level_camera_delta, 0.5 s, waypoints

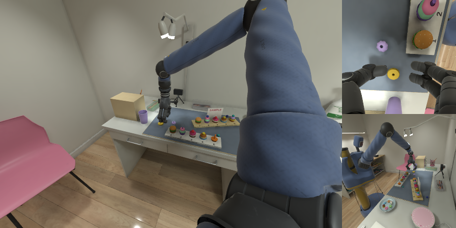R -37 461 688, 0 100 -1, -31 -1 -95, 48, tips 0 -36 159, 15 35 161, -15 34 161. Base. Head -37 31. Camera 534, 0 52 85, 100 0 0

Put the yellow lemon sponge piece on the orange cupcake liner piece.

R463530533501500501500t500500500i500500500m500500500 B500500500 E501501
